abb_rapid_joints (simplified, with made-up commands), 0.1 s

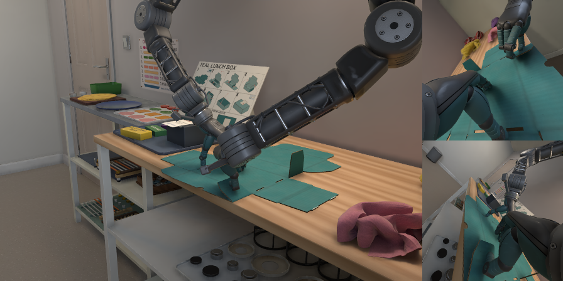R joints -13 26 -114 72 -98 -65 97, -119 -18 889, 42 21 -88, 35 86 37, 29, tips 16 16 107, 16 77 108, 6 43 74, -10 40 66. L joints -13 46 -91 99 -65 -31 71, -36 99 875, 5 -1 -100, -39 92 -3, 96, tips 15 11 122, 21 -106 124, 4 -107 125, -13 -107 122. Torso joints 745. Base. Camera -777 -700 1250, 64 72 -27, 75 -66 0
T_ROB_R: MoveAbsJ [-12.6,26.0,-114.2,72.1,-97.6,-64.8,97.4], v10, fine, tool0;
T_ROB_R: g_MoveTo 29.0;
T_ROB_R: Set_thumb [16.2,16.2,106.8];
T_ROB_R: Set_index [16.0,76.9,107.5];
T_ROB_R: Set_middle [5.9,43.4,74.0];
T_ROB_R: Set_ring [-10.0,40.3,66.1];
T_ROB_L: MoveAbsJ [-12.7,46.1,-91.0,98.7,-65.1,-30.5,70.5], v10, fine, tool0;
T_ROB_L: g_MoveTo 96.0;
T_ROB_L: Set_thumb [15.4,11.4,121.7];
T_ROB_L: Set_index [21.1,-106.0,124.1];
T_ROB_L: Set_middle [4.2,-106.7,125.2];
T_ROB_L: Set_ring [-12.5,-106.9,121.5];
Set_torso [745.3];
Set_base [0.0,0.0,0.0];

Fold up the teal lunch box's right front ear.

T_ROB_R: MoveAbsJ [-11.9,31.6,-114.9,79.4,-98.4,-65.4,95.1], v300, fine, tool0;
T_ROB_R: g_MoveTo 28.8;
T_ROB_R: Set_thumb [16.3,15.5,106.5];
T_ROB_R: Set_index [15.8,77.1,107.1];
T_ROB_R: Set_middle [5.9,43.5,73.8];
T_ROB_R: Set_ring [-9.9,40.3,66.2];
T_ROB_L: MoveAbsJ [-12.1,44.3,-90.8,95.5,-63.3,-30.0,69.8], v150, fine, tool0;
T_ROB_L: Set_thumb [19.2,8.1,122.5];
T_ROB_L: Set_index [21.0,-106.0,124.2];
T_ROB_L: Set_middle [5.9,-109.5,127.0];
Set_torso [743.7];
Set_base [0.0,-0.1,0.0];
